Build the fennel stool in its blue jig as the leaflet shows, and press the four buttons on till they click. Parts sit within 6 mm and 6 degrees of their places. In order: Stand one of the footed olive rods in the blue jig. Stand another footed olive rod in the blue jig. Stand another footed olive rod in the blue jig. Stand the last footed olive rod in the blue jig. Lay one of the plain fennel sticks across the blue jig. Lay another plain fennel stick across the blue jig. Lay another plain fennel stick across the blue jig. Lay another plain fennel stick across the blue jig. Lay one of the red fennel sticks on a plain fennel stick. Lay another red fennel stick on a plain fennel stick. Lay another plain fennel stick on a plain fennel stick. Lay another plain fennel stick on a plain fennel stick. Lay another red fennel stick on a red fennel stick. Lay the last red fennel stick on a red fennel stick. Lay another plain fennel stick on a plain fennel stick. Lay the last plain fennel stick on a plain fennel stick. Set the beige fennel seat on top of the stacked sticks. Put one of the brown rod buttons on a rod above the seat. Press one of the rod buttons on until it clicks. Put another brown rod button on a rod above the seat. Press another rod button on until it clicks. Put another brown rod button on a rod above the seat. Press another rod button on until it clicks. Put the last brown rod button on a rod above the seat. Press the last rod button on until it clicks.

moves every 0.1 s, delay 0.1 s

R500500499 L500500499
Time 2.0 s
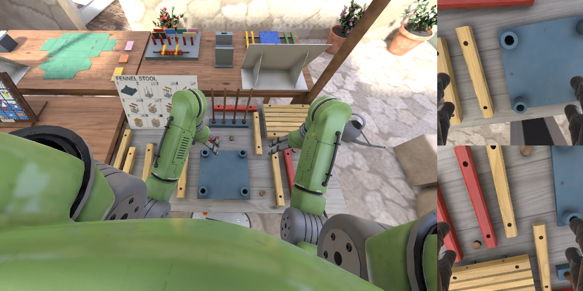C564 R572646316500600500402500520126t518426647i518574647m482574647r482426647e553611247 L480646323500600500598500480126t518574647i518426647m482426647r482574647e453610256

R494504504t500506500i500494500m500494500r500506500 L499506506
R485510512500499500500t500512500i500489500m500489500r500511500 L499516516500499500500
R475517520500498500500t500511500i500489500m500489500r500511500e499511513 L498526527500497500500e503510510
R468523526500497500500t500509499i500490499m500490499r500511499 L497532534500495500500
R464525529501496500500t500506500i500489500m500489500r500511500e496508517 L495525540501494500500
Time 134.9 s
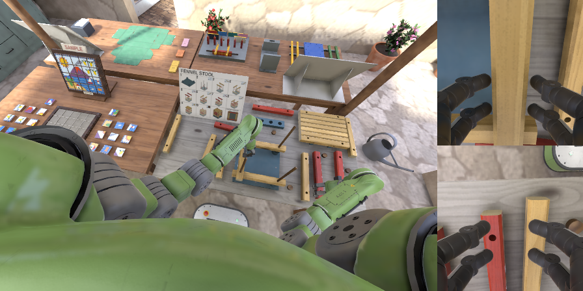C564 R628702285499600501402499520041t519471646i518528646m482528646r482472646e562635245 L534700341501600499402501520042t519529647i518471647m482471647r482529646e480629285

L496481499
L491478499
L480479501
L464484503
L451490503
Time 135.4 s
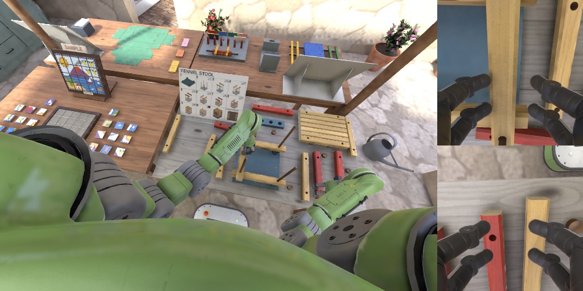C564 R628702285499600501402499520041t519471646i518528646m482528646r482472646e562635245 L530691341501600500402501520042t519529647i518471647m482471647r482529646e477628284

L445494504
L444497504
L444501505
L445504505
L444506505
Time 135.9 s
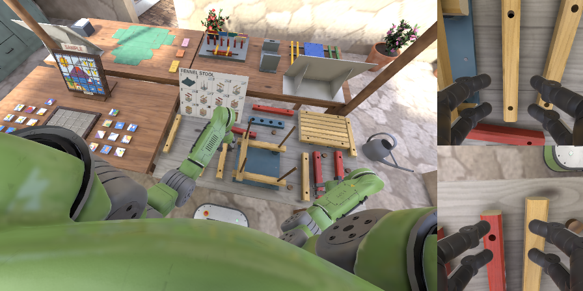C564 R628702285499600501402499520041t519471646i518528646m482528646r482472646e563635245 L503688344502600500402502520042t519529647i518471647m482471647r482529646e465631277

L444507505
L444508505
L445508506
L445508506
L444509506
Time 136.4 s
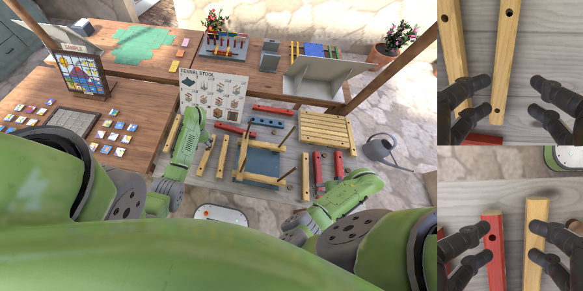C564 R628702285499600501402499520041t519471646i518528646m482528646r482472646e563635245 L475691347502600500402502520042t519529647i518471647m482471647r482529646e457632272

L444509506501501502500
L445509507
L445510507
L445511507
L446511508
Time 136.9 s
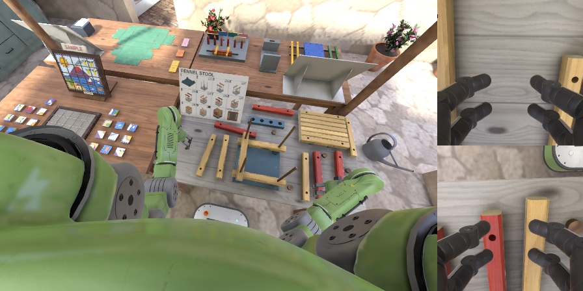C564 R628702285499600501402499520041t519471646i518528646m482528646r482472646e563635245 L446696351501600500402501521042t519529647i518471647m482471647r482529646e452633274

L445511509
L446511508
L453509506
L463507505
L476504503
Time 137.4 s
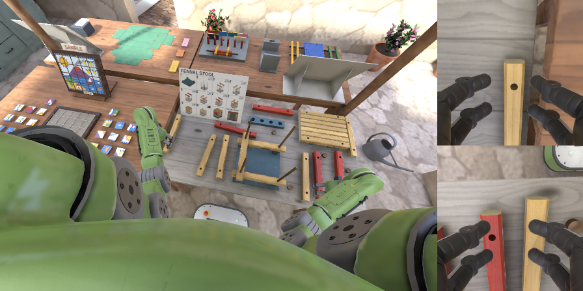C564 R628701285499600501402499520041t519471646i518528646m482528646r482472646e563635245 L419702355501600500402501521042t519529647i518471647m482471647r482529646e445632283

L490501501
L498499500
hold
hold
hold
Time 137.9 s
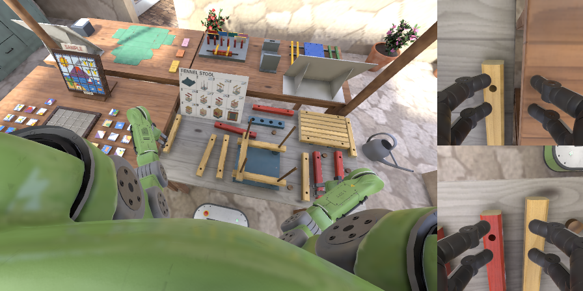C564 R628701285500600501402499520041t519471646i518528646m482528646r482472646e563635245 L413703356501600500402501521042t519529647i518471647m482471647r482529646e442631285

L500500499
L501500499
hold
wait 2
B503499500
B512498500
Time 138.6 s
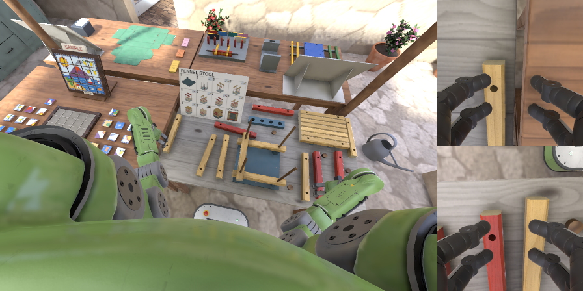C564 R628701285500600501402499520041t519471646i518528646m482528646r482472646e563635245 L413703356500600500402500521042t519529647i518471647m482471647r482529646e442631285

B524495500
B536492500
B544490500
B549489500
B549489500
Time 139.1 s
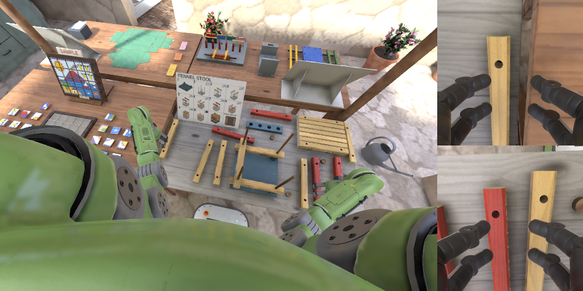C563 R629701286500600501402500520041t519471646i518528646m482528646r482472646e564635246 L414703357501600501402500521042t519529647i518471647m482471647r482529646e443631287

B545490500
B538492500
B528494500
B514497500
hold
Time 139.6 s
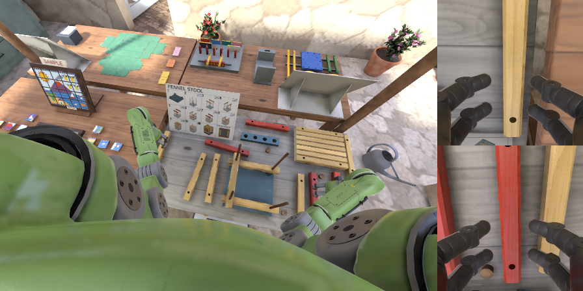C564 R628702284499600500402499520041t519471646i518528646m482528646r482472646e562635242 L413703355500600500402500521042t519529647i518471647m482471647r482529646e442631283

hold
L506499490501500501500t500503500i500497500m500497500r500503500 B500500500
L514502485501500503500t500509500i500491500m500491500r500509500
L516510484500499505500t500514500i500486500m500486500r500514500
L512517486500499505500t500516500i500483500m500483500r500517500
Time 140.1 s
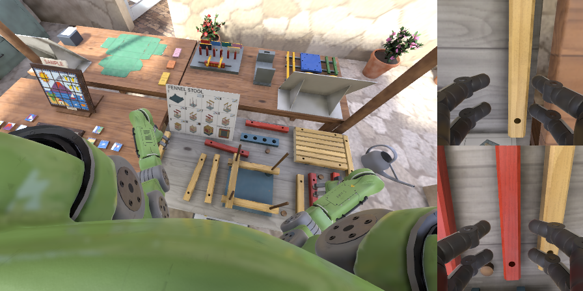C563 R629701285500600501402500520041t519471646i518528646m482528646r482472646e564635246 L417703353498600501402498521048t519533647i518468647m482468647r482532647e446633282

L506520489t500517500i500482499m500482499r500518500
L501518493501500501500t500515500i500484499m500484499r500516500
L499510496
L499503498
Li500498500
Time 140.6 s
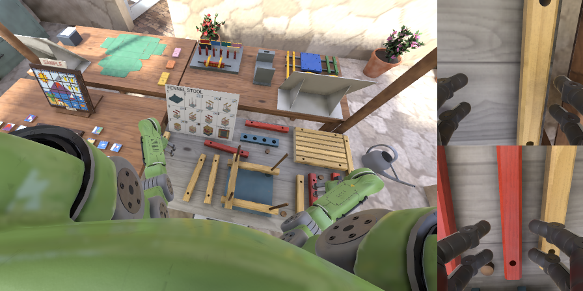C564 R628702285499600501402499520041t519471646i518528646m482528646r482472646e563635244 L419711348494600501402493520094t519555647i518446646m482446647r482555647e447635275

Lm500499500
hold
hold
hold
L499501499
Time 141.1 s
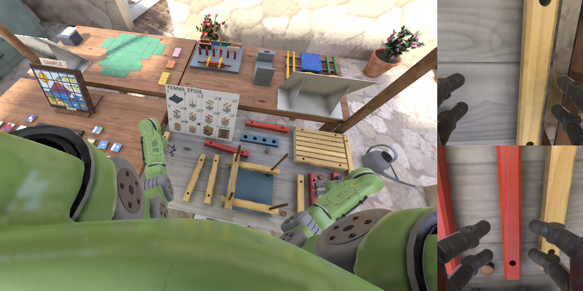C564 R628702285500600501402499520041t519471646i518528646m482528646r482472646e563635245 L419712348494600501402493520099t519558647i518442646m482442646r482558647e448635275

L499508499
L500515499
L501518499
L500516499
L500510499
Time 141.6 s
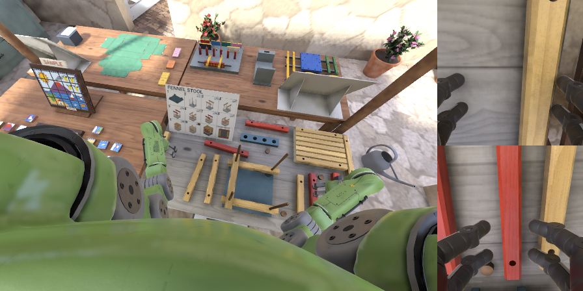C564 R628702285500600501402499520041t519471646i518528646m482528646r482472646e563635245 L419718348494600501402493520100t519558647i518442646m482442646r482558647e447636276

L501504499
L506499498
L512499497
L515499496
L513500496
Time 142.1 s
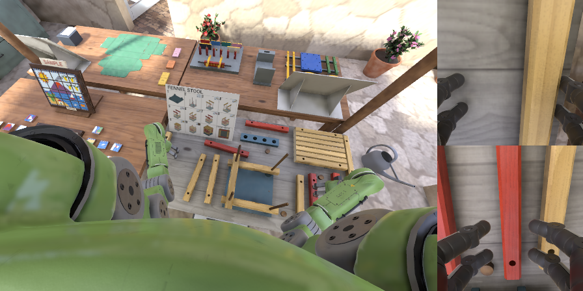C564 R629701285500600501402499520041t519471646i518528646m482528646r482472646e563635245 L422720347493600502402493520100t519558647i518442646m482442646r482558647e448637276

hold
L499498500
L497489500
L498480500
L499479499
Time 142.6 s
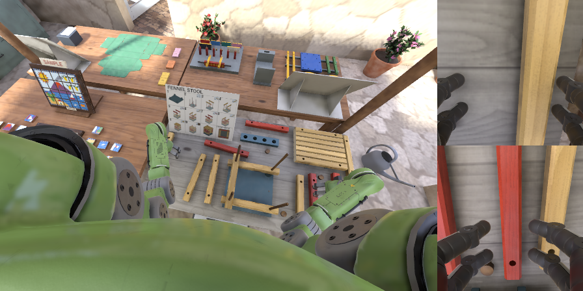C564 R628702285500600501402499520041t519471646i518528646m482528646r482472646e563635245 L424718347494600502402493520100t519558647i518442646m482442646r482558647e449637274

L500481499
L500489499
hold
hold
hold
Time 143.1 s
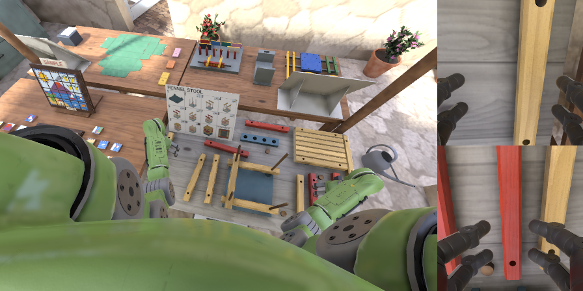C564 R628702285500600501402499520041t519471646i518528646m482528646r482472646e563635245 L424711347494600502402493520100t519558647i518442646m482442646r482558647e449636273

hold
L494487506499500497500t500494500i500506500m500506500r500495500
L487476514499500495500t500488500i500512500m500512500r500489500
L483474518499500495500t500489500i500513500m500512500r500488500
L484482515499500496500t500493500i500513500m500512500r500488500
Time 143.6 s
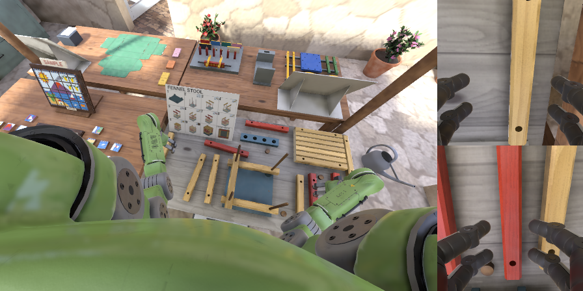C564 R628702285499600501402499520041t519471646i518528646m482528646r482472646e563635245 L421705351498600501402498520083t519550647i518450646m482450646r482551647e447634277

L489490509t500496500i500513500m500512500r500488500
Lt500496500i500512500m500512500r500488500
L500499499t500494500i500512500m500512500r500488500
Lt500493500i500505500m500505500r500495500
L500499499t500489500i500504500m500505500r500495500
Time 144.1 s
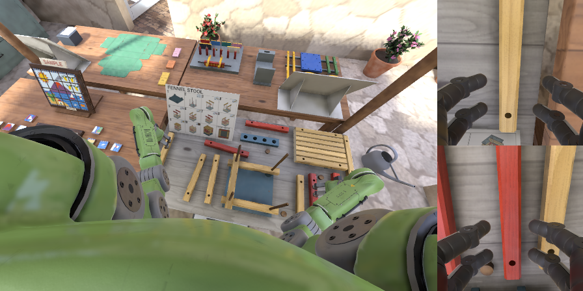C564 R628701285500600501402499520041t519471646i518528646m482528646r482472646e563635244 L418701354501600500402501520057t519541647i518468646m482467647r482534647e445632282

Lt500497499i500504499m500505499r500495499
Lt500487497i500522494m500522494r500477494
Lt500496500i500501500m500501500r500498500
Lt500496501
L500502499i500490503
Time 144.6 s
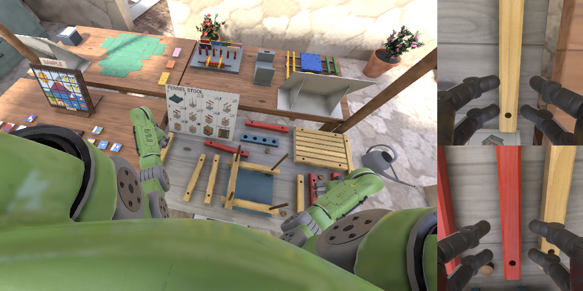C564 R628701285500600501402499520041t519471646i518528646m482528646r482472646e563635245 L417701354500600500402500520031t518528645i518481644m482481644r482519644e444632282

L501513498
L501526498500500501500
L500536499
L500538499
L500532499
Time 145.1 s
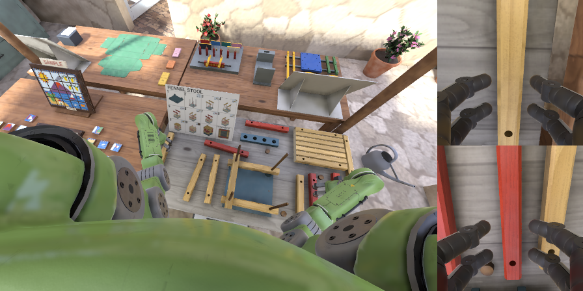C564 R628702285500600501402499520041t519471646i518528646m482528646r482472646e563635245 L418713354500600499402500520041t519529647i518471647m482471646r482529646e444633283

L500521499
L500510499
hold
hold
hold
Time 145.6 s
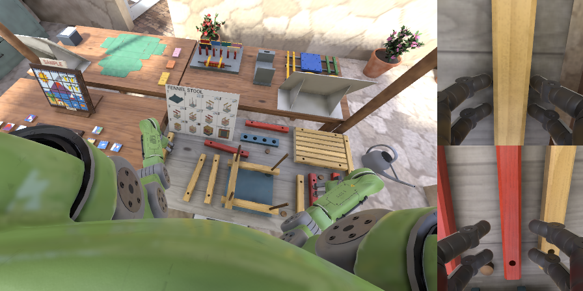C564 R628701285500600501402499520041t519471646i518528646m482528646r482472646e563635245 L418721354500600500402500520041t519529647i518471647m482471646r482529646e444634285

hold
R501497499 Li500501500
R506487495500498500500 Lt500495500i500505500m500504500r500495500
R512475491500494500500
R517463486500489500500 Lt500495500i500505500m500504500r500495500
R521456484500484500500 Lt500495500i500505500m500504500r500495500
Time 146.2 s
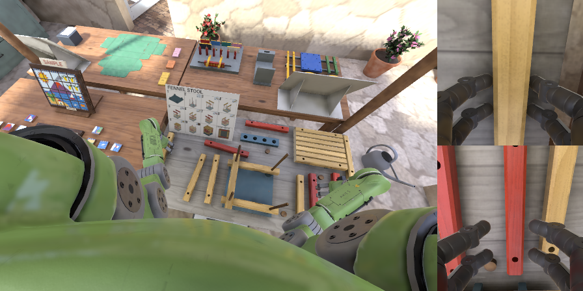C564 R631696283500600501401500517040t519471646i518528646m482528646r482472646e564634245 L418721354500600500402500520034t519525647i518475647m482474646r482525646e444635285

R523453483500480500500 Lt500499500i500501500m500504500r500495500
R524454482499478500500 L500498499t500499500i500502500m500501500r500499500
R526454481499477500500 L500491499t500486495i500520493m500518494r500482493
R527455481499476500500 L500480499t500474488i500537482m500535484r500465483
R526455481499476500500 L502466499t500466482i500546472m500545474r500455473
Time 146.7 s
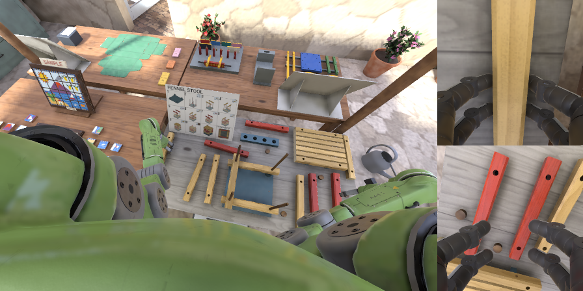C564 R643673275500600501402500481041t519471646i518528646m482528646r482471646e573624246 L418720354500600500402500520030t519523647i518477647m482476646r482522647e444634284

R526454481500477500500 L505454499r500457474
R525454481500479500500 L511448499t500469483
R523456482499481500500 L517447499t500469484
R519464486499486500500 L524450500
R513474490500491500500 L529453500
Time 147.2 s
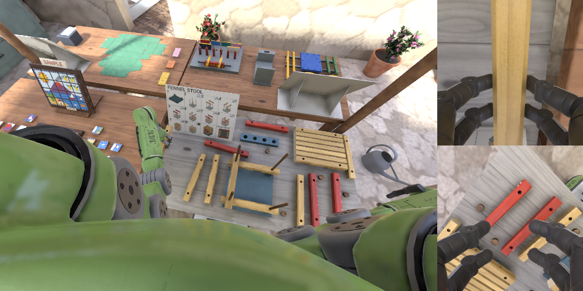C564 R656649265500600500417500445041t519471646i518528646m482528646r482471646e585608246 L422697354499600501402499520027t519520645i518477646m482477646r482521645e447632280

R507486494 L535457500
L539461500
L543466500
L546469500
L549473500
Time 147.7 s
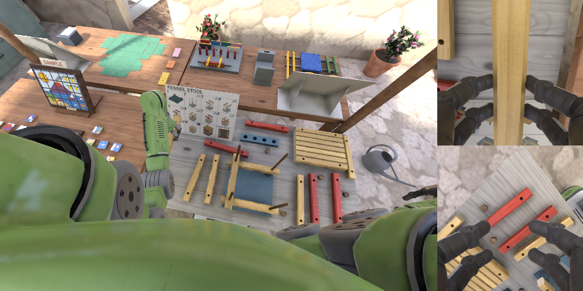C564 R660642263500600500421500438041t519471646i518528646m482528646r482471646e588602246 L441675354499600501402499520027t519520646i518477646m482478646r482521645e451627278

L550476500
L551479499
Re500501500 L552480498e513488506
L552480498
L551479497
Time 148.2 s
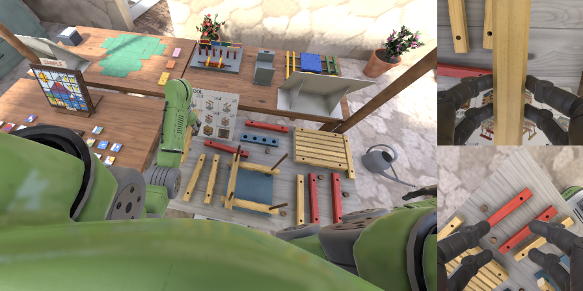C564 R660643263500600500421500438041t519471646i518528646m482528646r482471646e588603246 L467663354499600500402499520027t519520646i518477646m482478646r482521645e457623280

L551479495
L550479494
L550478492
L549477490
L547477486
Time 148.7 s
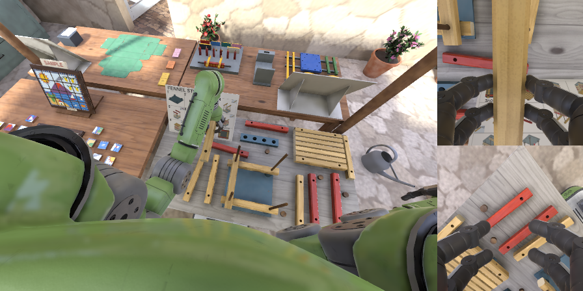C564 R660643263500600500421500438041t519471646i518528646m482528646r482471646e588603246 L494653351499600500402499520027t519520646i518477646m482478646r482521645e466617285

L545477481
L544479475
R498498499 L543482471
L542486467
L541490466
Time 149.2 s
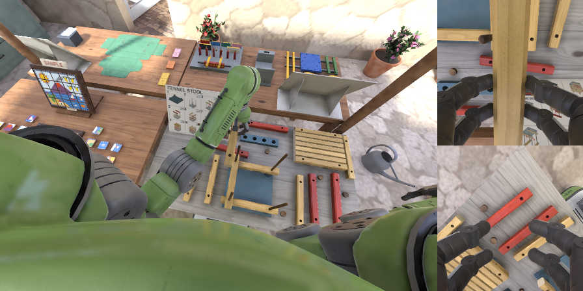C564 R660643263500600500421500438041t519471646i518528646m482528646r482471646e588603246 L517643342499600500402499520027t519520646i518477646m482478646r482521645e475607284

L540494464
L540497463
L540500462
L539501462500500499500
L539502461
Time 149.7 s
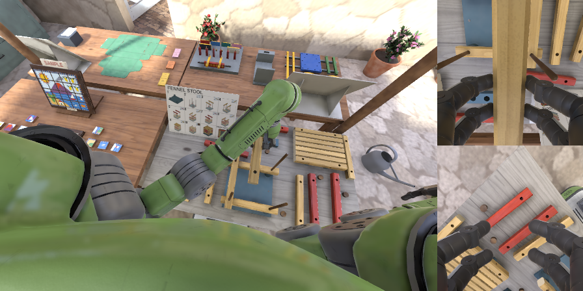C564 R660643263500600500421500438041t519471646i518528646m482528646r482471646e588603246 L541640322499600500402499520027t519520646i518477646m482478646r482521645e483605279

L538503461
L538504461
L536504463
L530504470
L521503478
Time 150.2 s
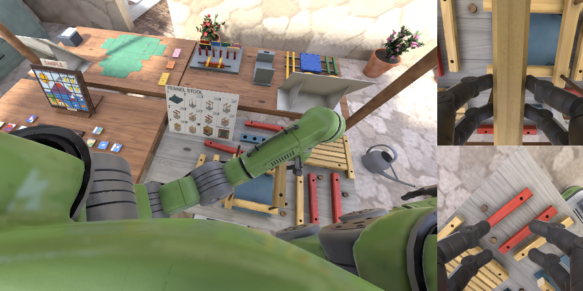C564 R660643263500600500421500438041t519471646i518528646m482528646r482471646e587603246 L562642302499600501402499520027t519520646i518477646m482478646r482521645e495607275

L510501489
L502500496t500469485i500545472m500544473r500458476
hold
L499500499
hold
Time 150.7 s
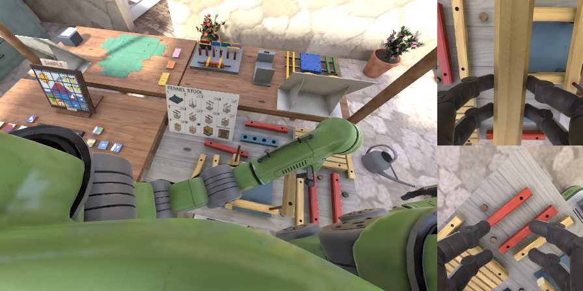C564 R660643263500600500421500438041t519471646i518528646m482528646r482471646e588603246 L568643297499600500402499521027t518521646i518478646m482477646r482521646e500607273

L499500499
R500500498
hold
hold
hold
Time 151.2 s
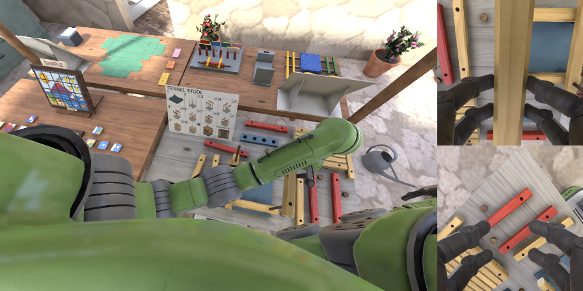C564 R660643263500600500421500438041t519471646i518528646m482528646r482471646e588603246 L568643296499600500402499521027t518521646i518478646m482477646r482521646e500608273

L497502502498496500500
L496504505495494500500
L497505504
L498506502499497499500
L498506500e499504500
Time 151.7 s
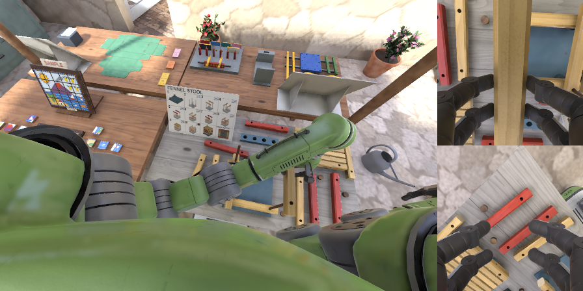C564 R660643263500600500421500438041t519471646i518528646m482528646r482471646e588603246 L567645298499600495401500517027t518521646i518478646m482478646r482521646e500608275

L498506499e499501499
L498503499
hold
hold
hold
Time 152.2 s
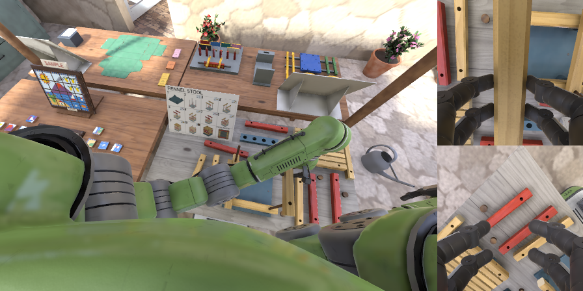C564 R660644263500600500421500438041t519471646i518528646m482528646r482471646e588604246 L567648298500600495401500516027t518521646i518478646m482478645r482521646e499610275

hold
hold
L498499499
L497499499
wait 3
L499488499
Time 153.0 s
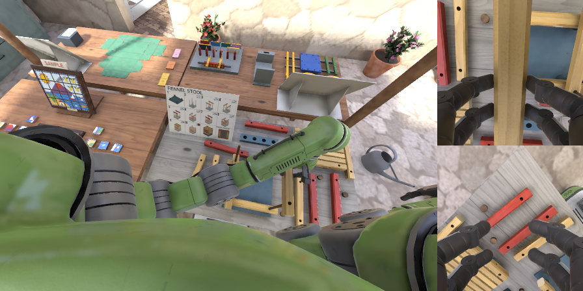C564 R660644263500600500421500438041t519471646i518528646m482528646r482471646e588604246 L567648298500600495401501516027t518521646i518478646m482478645r482521646e498610275

L499479499
L499483499500500500500
L498493499
hold
hold
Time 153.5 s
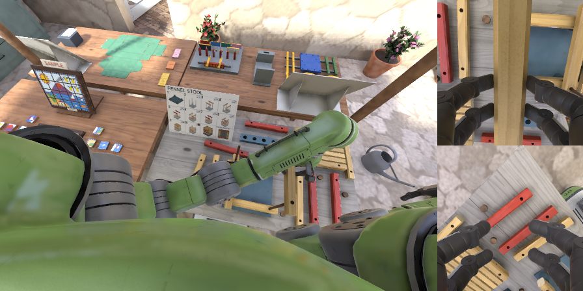C564 R660644263500600500421500438041t519471646i518528646m482528646r482471646e587604246 L567642298500600495401500516027t518521646i518478646m482478645r482521646e499605275

L499504499498502501500
L500509498497504502500
L500510499
L499507499499502500500
L498506499
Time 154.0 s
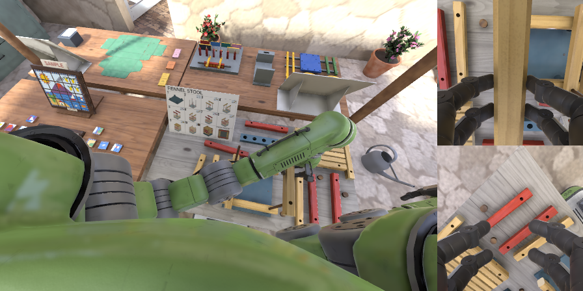C564 R660644263500600500421500438041t519471646i518528646m482528646r482471646e587604246 L567645298497600492402499519027t518521646i518478646m482478645r482521646e500606276

L498506499
L498503499
hold
hold
hold
L499513499
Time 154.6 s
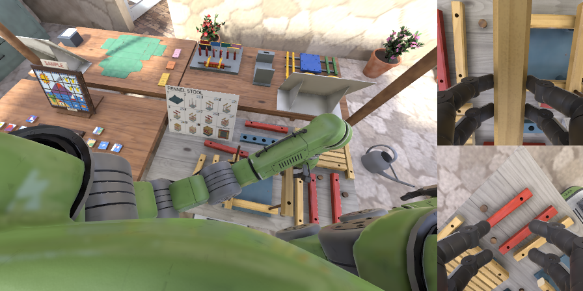C564 R660644263500600500421500438041t519471646i518528646m482528646r482471646e588604246 L567647298497600492402499520027t518521646i518478646m482478645r482521646e500608276

L498527499e498514499
L498540499e494516498
L499547500
L498551499500499499500
L499550499
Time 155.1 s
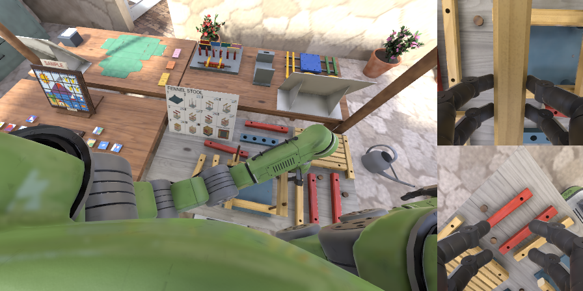C564 R660644263500600500421500438041t519471646i518528646m482528646r482471646e588604246 L567663298497600492402498520027t518521646i518478646m482478645r482521646e498615275

L498552499
L499550499
L498547499
L498541499
L498531500
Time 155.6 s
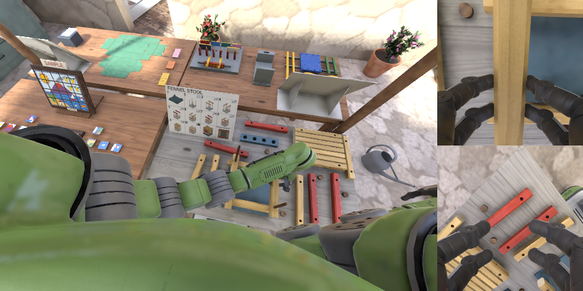C564 R660644263500600500421500438041t519471646i518528646m482528646r482471646e587604246 L567689298497600491402499519027t518521646i518478646m482478645r482521646e497624275

L499519500
L499508500
hold
hold
L499500499t500476490i500536482m500535482r500466483
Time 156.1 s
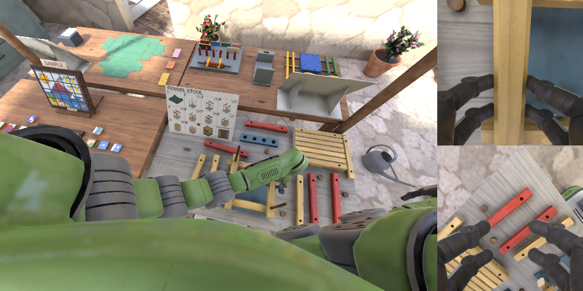C564 R660644263500600500421500438041t519471646i518528646m482528646r482471646e587604246 L567699298497600492402499519027t518521646i518478646m482478645r482521646e497626275

Lt500492497i500513496m500513496r500487496
Lt500501500i500500501m500500501r500500501
Lt500501500i500499500m500499500r500501500
Lt500501500i500499500m500499500r500501500
Lt500501499i500498499m500498499r500501499
Lt500503500i500497500m500497500r500503500
Lt500503500i500497500m500497500r500503500
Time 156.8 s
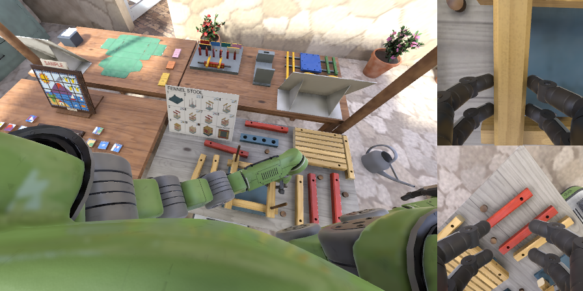C564 R660644263500600500421500438041t519471646i518528646m482528646r482471646e588604246 L567699298498600492402499519033t518524646i518475646m482475646r482524646e497626275

Lm500498500r500503500
Lt500502500i500498500r500503500
Lm500499500
hold
L499498499i500499500
L499491499t500501501m500499501
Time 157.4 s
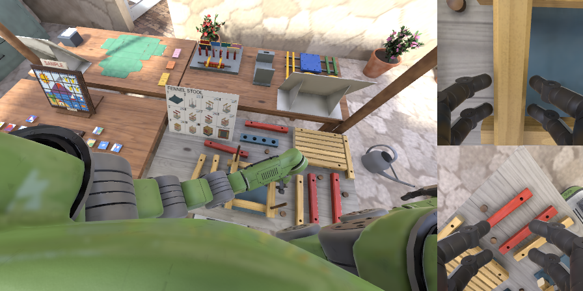C564 R660644263500600500421500438041t519471646i518528646m482528646r482471646e588604246 L567699298498600492402499519040t518528646i518472646m482472646r482529646e497626275

L499481500500501500500
L498467500500504500500
L499454499500507500500
L498446499501512500500
L498443499501517501500
